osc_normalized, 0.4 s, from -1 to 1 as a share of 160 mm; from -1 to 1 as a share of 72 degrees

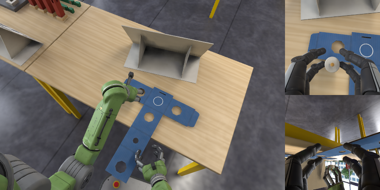R 312 -28 18, 64 43 -63, -58 81 -4, 50, tips 18 -33 147, 18 33 146, -18 33 146, -18 -33 146. L 554 124 79, 53 -5 -85, -11 -99 0, 30, tips 18 23 146, 18 -23 147, -18 -24 147, -18 25 147. Base. Camera 165 -45 851, 44 14 -89, 30 -95 1

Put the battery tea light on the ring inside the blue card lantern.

[-0.161, 0.033, -0.056, -0.346, -0.292, 0.409, 0.21, 0.000, 0.000, 0.000, 0.000, 0.000, 0.000, 0.000, 0.000, 0.000, 0.000, 0.000, 0.000, 0.145, -0.538, -0.089, 0.004, -0.004, -0.138, 0.53, 0.000, 0.000, 0.000, 0.000, 0.000, 0.000, 0.000, 0.000, 0.000, 0.000, 0.000, 0.000, 0.000, 0.000, 0.000]
